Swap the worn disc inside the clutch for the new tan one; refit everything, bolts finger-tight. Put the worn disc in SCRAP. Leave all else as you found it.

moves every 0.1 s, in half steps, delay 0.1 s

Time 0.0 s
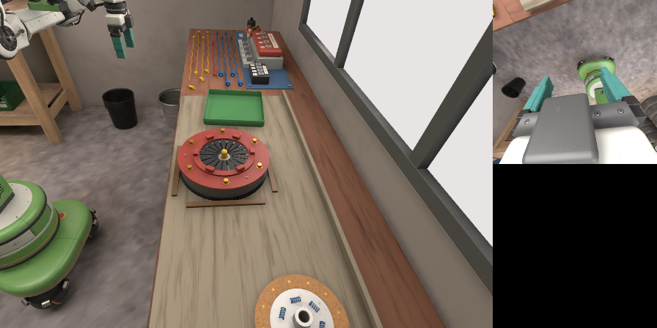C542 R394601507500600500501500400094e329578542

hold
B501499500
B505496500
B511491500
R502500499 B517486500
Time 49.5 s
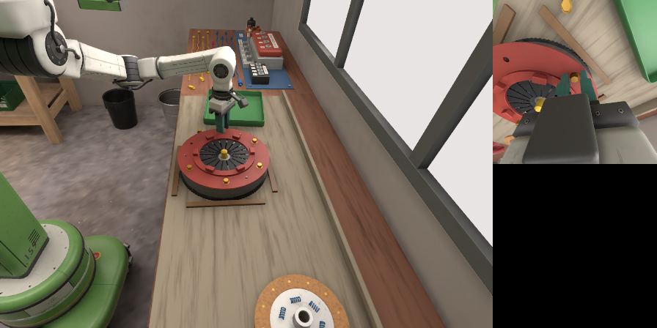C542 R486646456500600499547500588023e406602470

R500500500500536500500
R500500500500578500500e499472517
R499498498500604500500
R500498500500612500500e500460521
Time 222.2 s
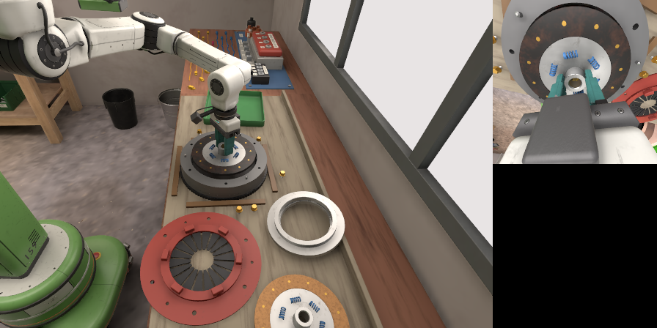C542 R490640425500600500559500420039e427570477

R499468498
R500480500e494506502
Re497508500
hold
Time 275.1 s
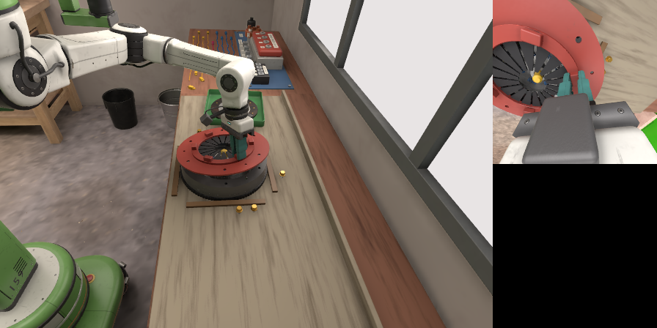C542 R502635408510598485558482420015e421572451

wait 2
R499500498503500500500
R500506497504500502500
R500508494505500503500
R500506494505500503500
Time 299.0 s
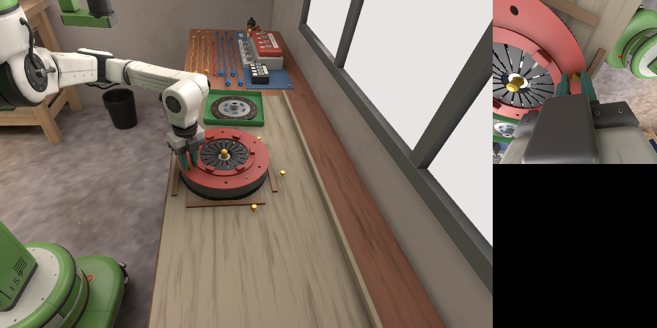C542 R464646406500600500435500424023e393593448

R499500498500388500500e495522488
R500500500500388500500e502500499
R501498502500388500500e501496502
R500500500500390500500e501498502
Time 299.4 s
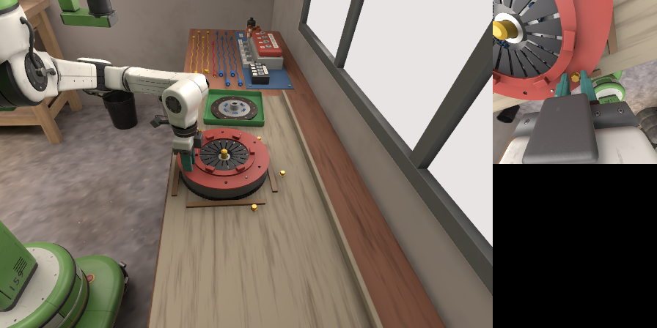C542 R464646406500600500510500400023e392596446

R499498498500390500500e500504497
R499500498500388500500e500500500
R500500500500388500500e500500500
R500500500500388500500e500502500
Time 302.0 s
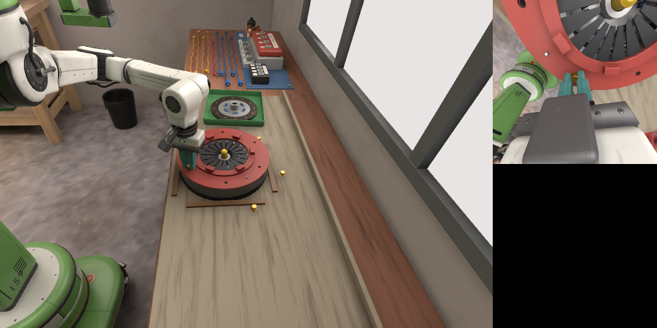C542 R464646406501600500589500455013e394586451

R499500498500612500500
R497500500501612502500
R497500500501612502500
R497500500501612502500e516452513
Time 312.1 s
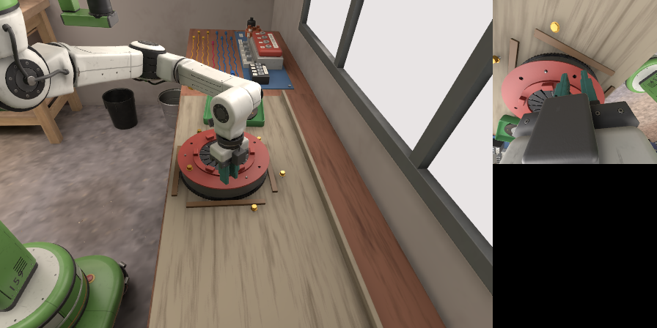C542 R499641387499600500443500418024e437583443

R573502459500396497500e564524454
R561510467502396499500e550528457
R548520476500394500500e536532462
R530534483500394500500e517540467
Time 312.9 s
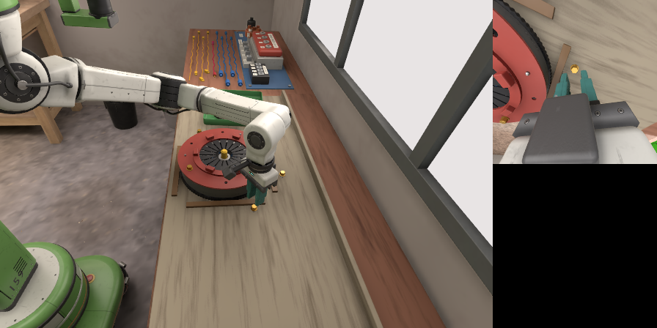C542 R514652379500600500571500429024e448597429

R500526500
R500514500
hold
R500498500500500500500
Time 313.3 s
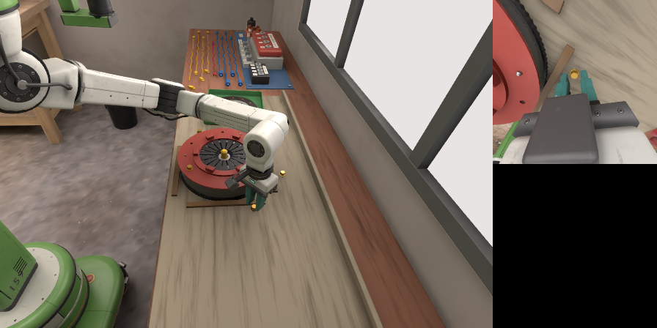C542 R514656379500600500575500434024e448600428

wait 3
R498506501
R498514501500502500500
R498516501
R498514501
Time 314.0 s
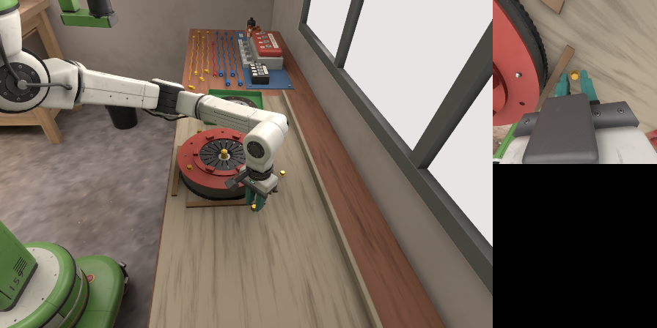C542 R514658379500600500575500434024e447601427

hold
R500502500
hold
R500500500500500500484
hold
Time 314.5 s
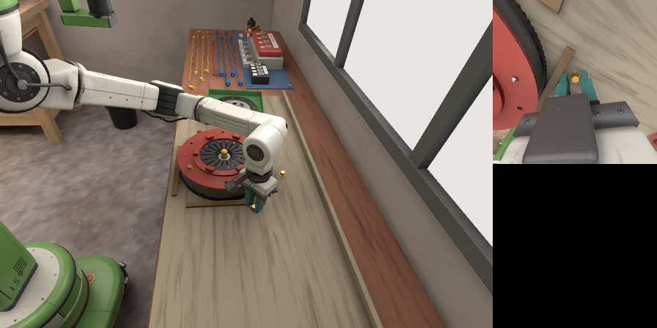C542 R514659379500600500575500434024e447601427

hold
hold
hold
hold
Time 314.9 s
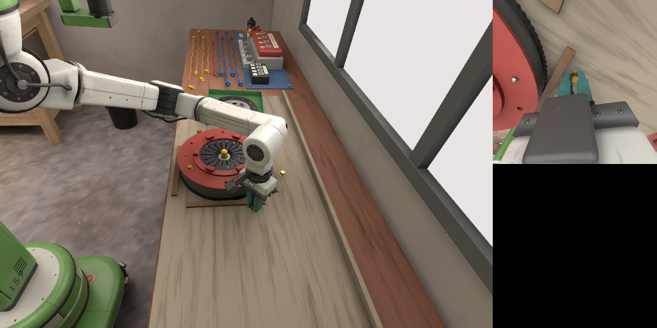C542 R514659379500600500575500434013e447601427

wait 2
R500486500
R500472500
R500454500
R499442498500498500500
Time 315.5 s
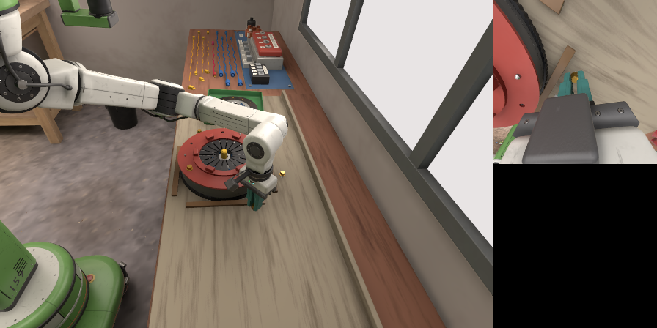C542 R514656379500600500575500434013e447599428

R499434498500480500500e511472509
R497434500500458500500e511476507
R492438506500432500500e504470515
R479446512500412500500e495452531
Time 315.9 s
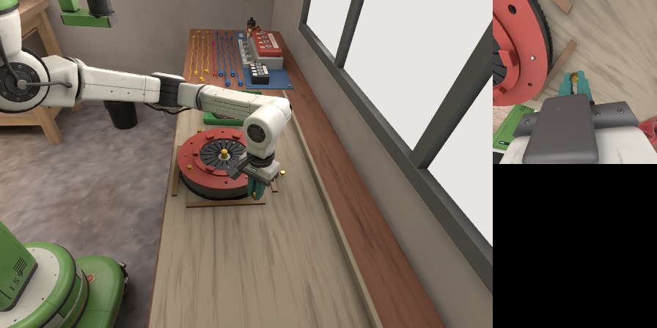C542 R514642379500600500587500450013e449594430

R453464531500402500500e466454547
R428486545500398500500e434478553
R418498551498398501500e415514542
R424502546498402501500e417532528
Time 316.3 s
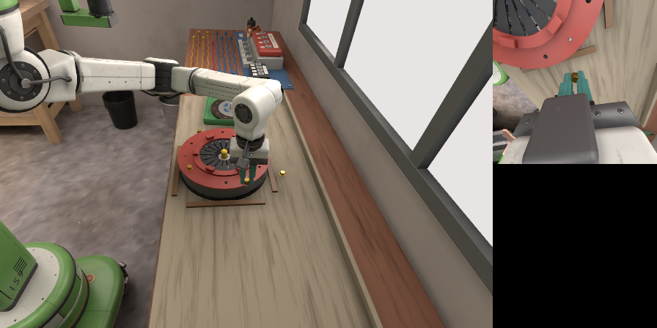C542 R503636387501600500598499518013e437589440

R445510534498420501500
R467516520501442502500
R485520510501468502500
R495520504
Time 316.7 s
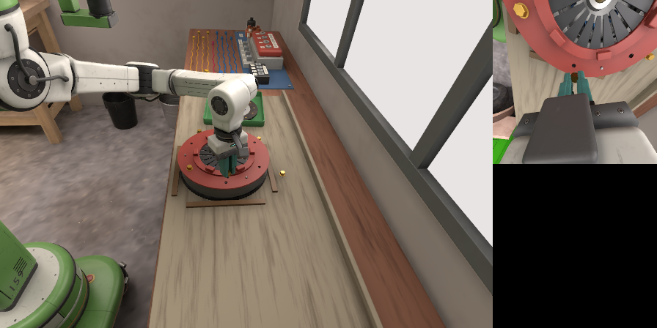C542 R493639393500600500576500565013e427596441

hold
R502504499
hold
hold
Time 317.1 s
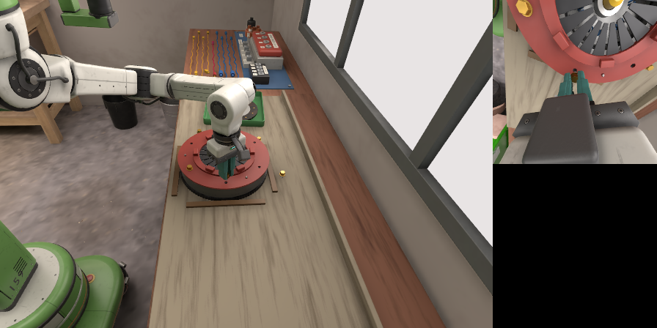C542 R493641393500600500575500566013e427597441

hold
R499502498
R500504500
R500508500
R500510500
R500510500
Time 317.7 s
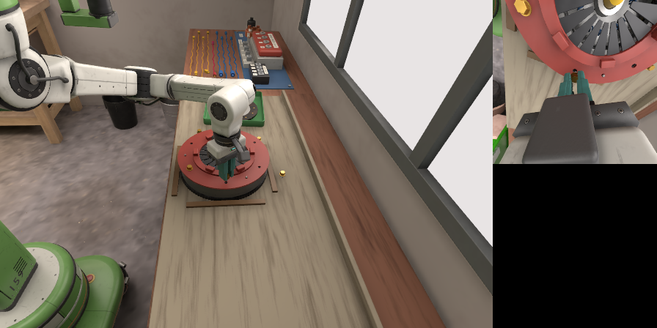C542 R493642393500600500575500566013e427598441

R500508500
R500508500
R500510500
R500510500
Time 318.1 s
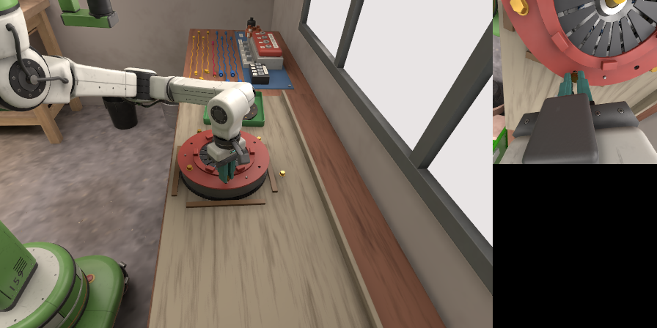C542 R493644393500600500575500566013e426599440

R499510498
R499506498
R500504500
hold
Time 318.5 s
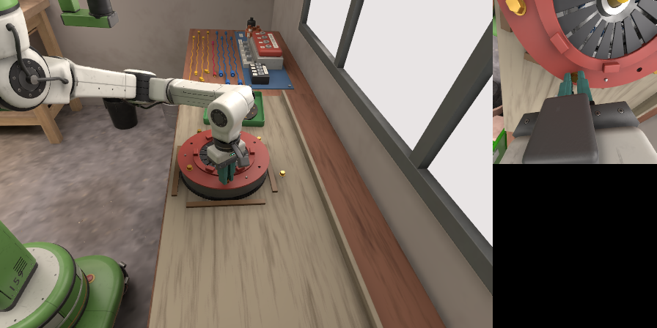C542 R493646393500600500575500566013e426599440

hold
R500500500500544500500e505476512
R499500498500590500500
R500500500500612500500e510456518
R500500500500612500500
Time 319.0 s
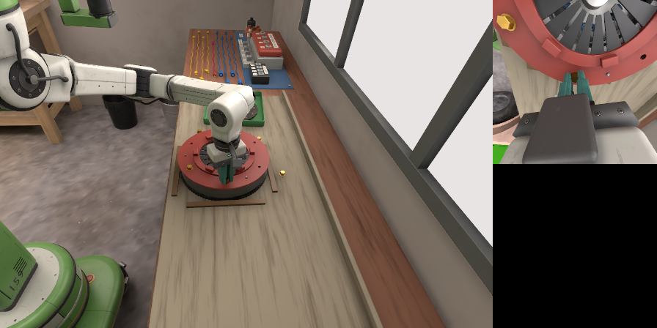C542 R493646393500600500595500531013e427593443

R500500500500612500500e510458515
R499500498500612500500
R499500498500614500500e510458512
R499500498500614500500
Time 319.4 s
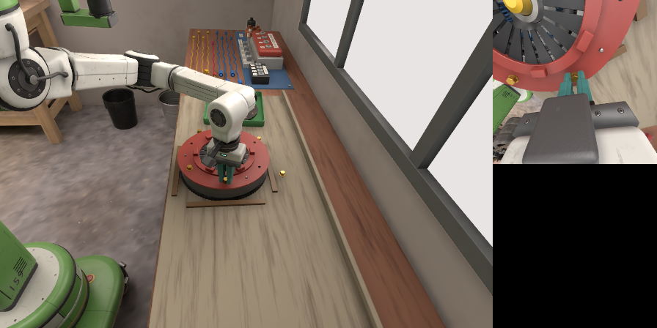C542 R493646393500600500588500453013e429585445

R500500500500614500500
R500500500500612500500e508470506
R500500500500612500500
R500500500500614500500e509468505
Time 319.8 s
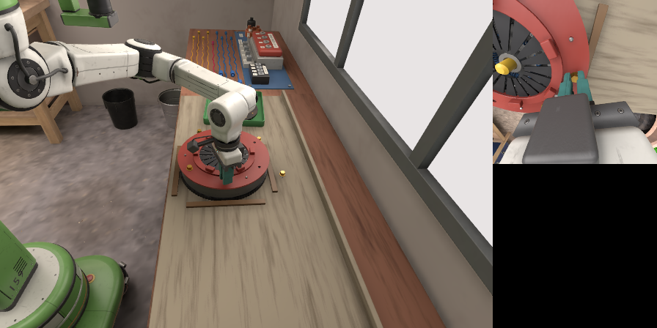C542 R493646393500600500516500401013e431578447

R500500500500614500500
R500500500500614500500e507470505
R500500500500614500500
R500500500500612500500
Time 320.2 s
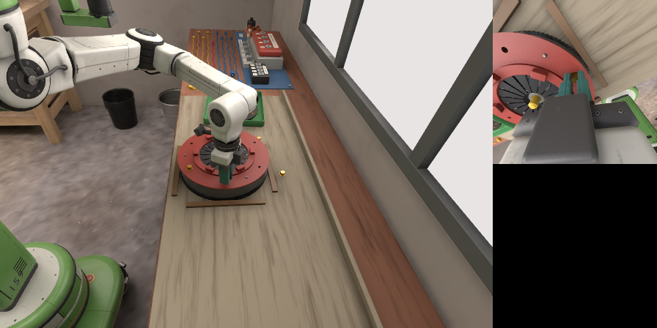C542 R493646393500600500438500421013e432572448

R500500500500612500500e507476502
R500500500500614500500e503494500
R500500500500614500500
R500500500500612500500
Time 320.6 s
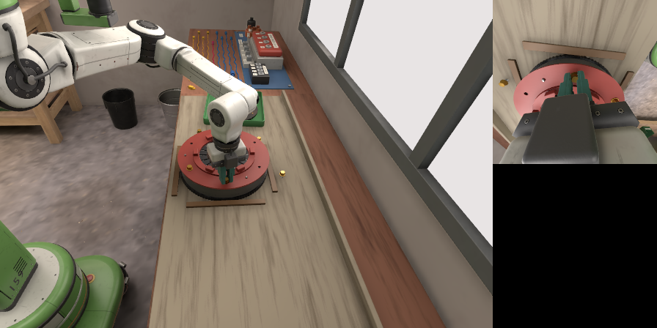C542 R493646393500600500402500480013e433570448

R500500500500612500500e504492499
R500500500500614500500e494516500
R500500500500614500500
R500498500500614500500
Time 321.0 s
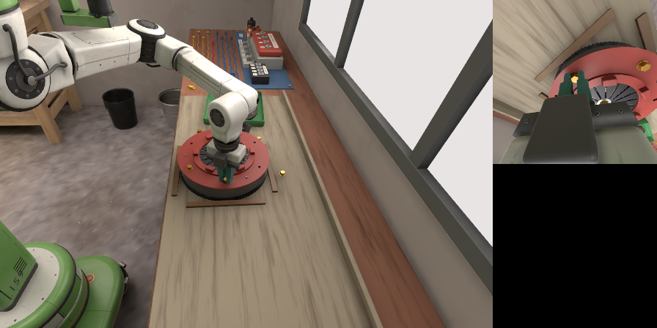C542 R493646393500600500425500566013e433570448

R500498500500614500500e502502499
R500498500500612500500
R500498500500612500500
R500498500500606500510
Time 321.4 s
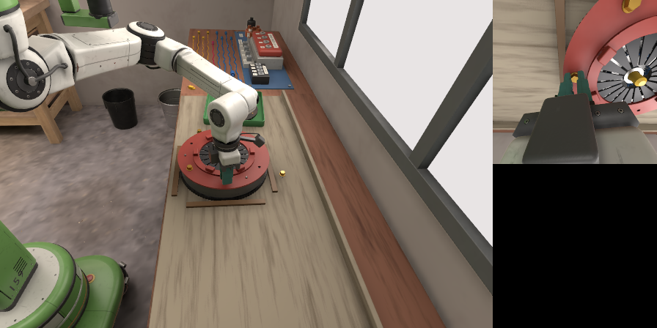C542 R493646393500600500486500599013e434569448

R500498500500570500500
hold
hold
hold
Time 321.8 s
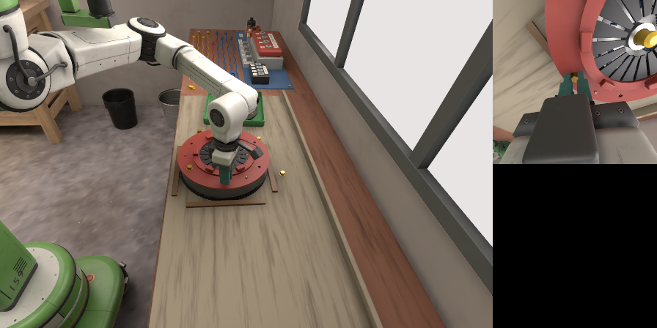C542 R493646393500600500527500596019e434568448

R500500500
R500500500500492500500
R499500498500456500500
R499500498500416500500
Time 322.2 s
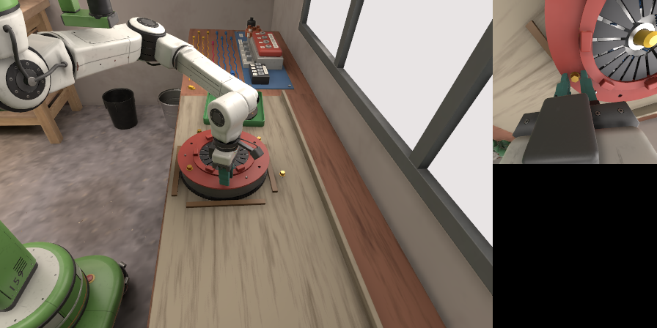C542 R493646393500600500514500599023e434569448

R499500498500394500500
R500500500500388500500
R498500501500388500500e495520497
R500498500500388500500
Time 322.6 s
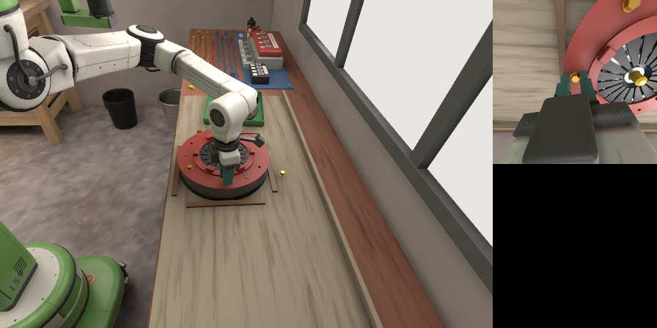C542 R493646393500600500449500586023e432574447

R500498500500388500500
R500500500500388500500
R500500500500388500500
R500500500500388500500e492528494
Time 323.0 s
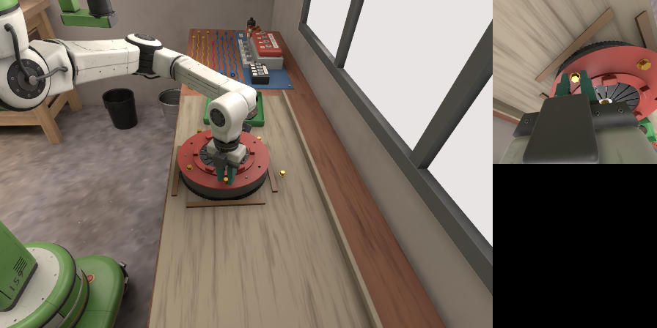C542 R493646393500600500401500513023e430581446

R499500498500388500500
R499500498500388500500
R500500500500388500500
R500498500501388502500e495530491
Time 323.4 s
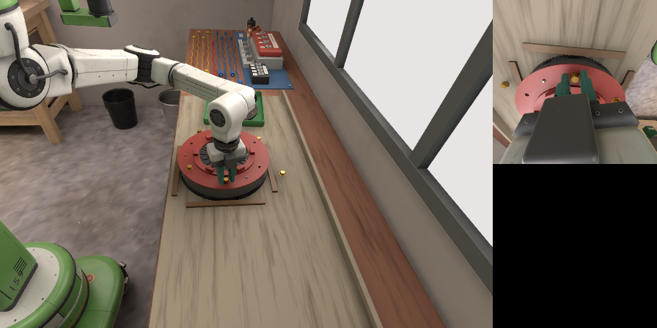C542 R493646393500600499416500445023e428588445

R500498500500388500500
R500500500500388500500
R498500501500388500500
R500500500500390500500e497522490
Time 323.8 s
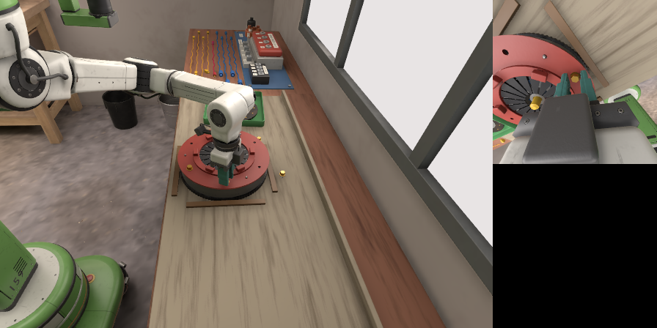C542 R493646393500600500492500400023e426596442

R499500498500390500500e500506497
R500498500500388500500e503498500
R500498500500388500500e502502499
R500498500500388500500e503492503
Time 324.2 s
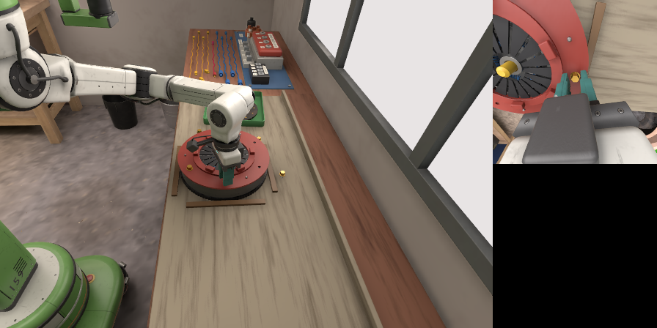C542 R493646393500600500558500419023e426597441

R499500498500388500500e500502497
R500500500500388500500e500498500
R500500500500388500500e497508497
R500500500500396500500e501496502
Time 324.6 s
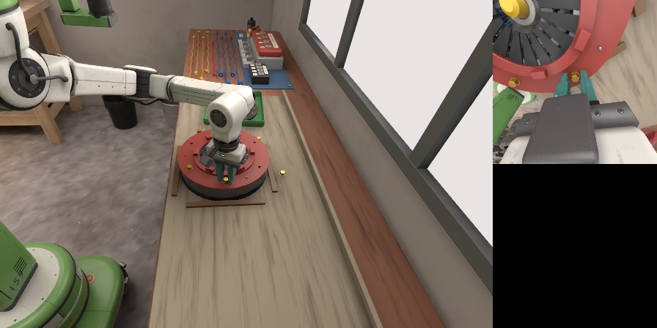C542 R493646393500600500599500486023e426597441

R500500497500434500500e502490506
R500498500500474500500
hold
hold
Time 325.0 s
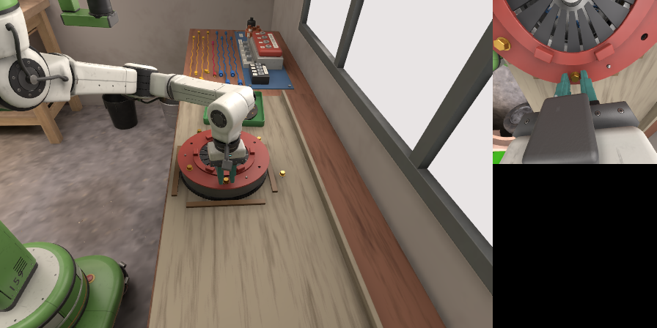C542 R493646393500600500597500525023e427595442

hold
R500500500500500500485
hold
hold
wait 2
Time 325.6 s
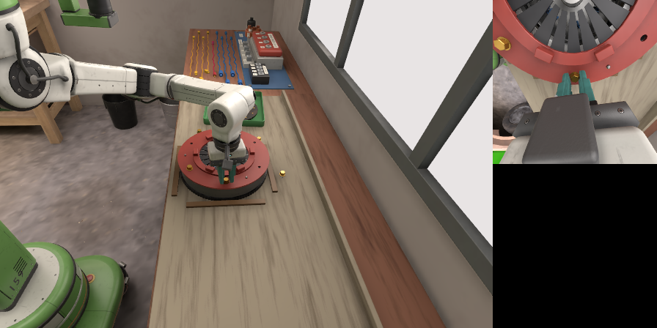C542 R493646393500600500597500525014e427595442

hold
R500500500500524500500
R500500500500568500500
R500500500500600500500e507462515
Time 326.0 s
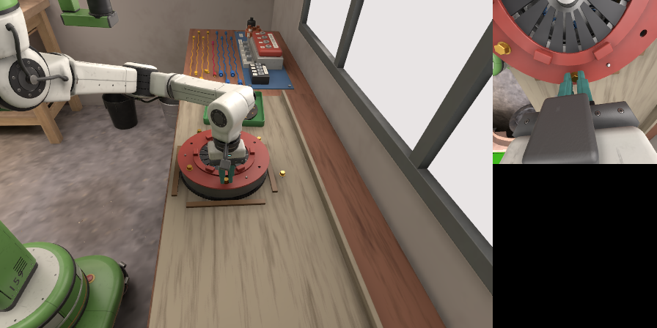C542 R493646393500600500600500494013e427594442

R500500500500610500500
R500500500500612500500e507460515
R500500500500612500500
R500500500500612500500e509462511
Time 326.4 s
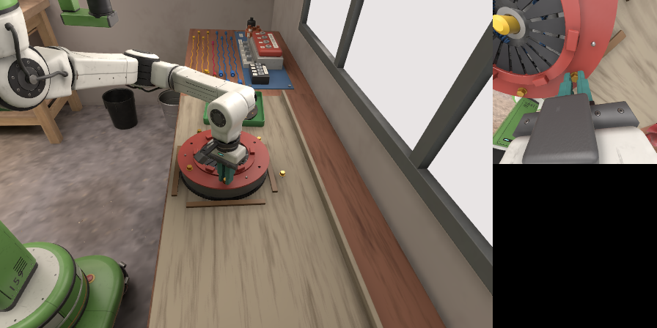C542 R493646393500600500565500424013e429585445

R500500500500612500500
R500500500500612500500
R500500500500612500500e511464507
R500500500500614500500
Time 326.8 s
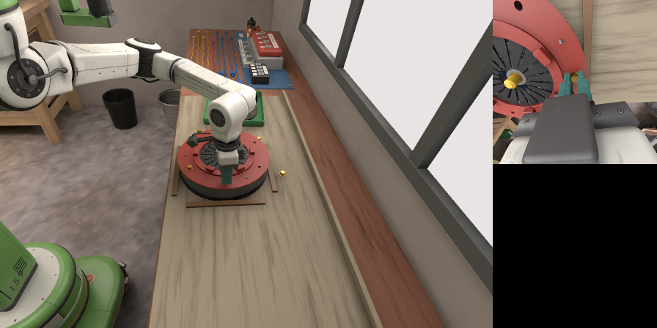C542 R493646393500600500490500400013e431578447

R500500500500614500500
R500500500500612500500
R500500500500612500500e510470502
R500500500500612500500
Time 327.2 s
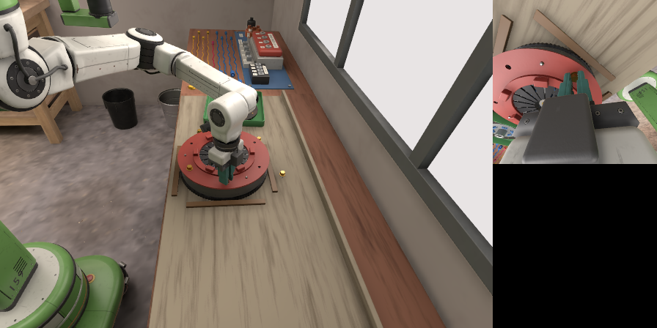C542 R493646393500600500428500431013e432573448

R500500500500612500500
R500500500500612500500
R500500500500614500500e502502499
R500500500500614500500
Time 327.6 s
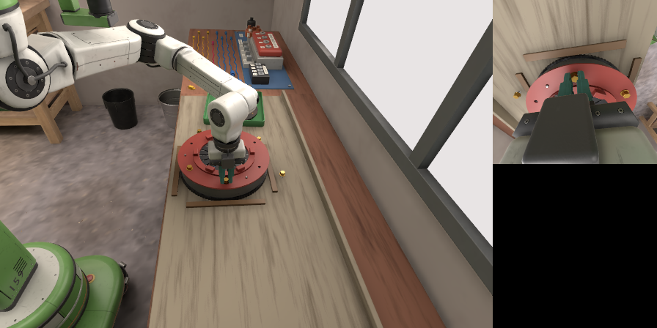C542 R493646393500600500401500515013e433570448

R500500500500612500500
R500500500500612500500e496508501
R500500500500612500500
R500500500500612500500
